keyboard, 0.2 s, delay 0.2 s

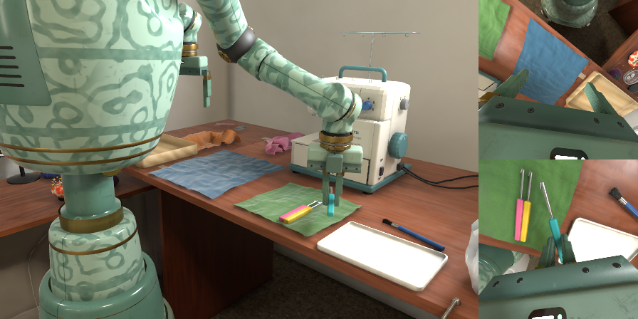R 204 348 793, 1 100 0, 97 -1 -23, 13. L -144 180 1085, 0 100 0, -92 0 38, 110. Base. Camera 416, 0 31 95, 100 0 0

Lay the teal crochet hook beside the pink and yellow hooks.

R> a13 w13 e7 x3
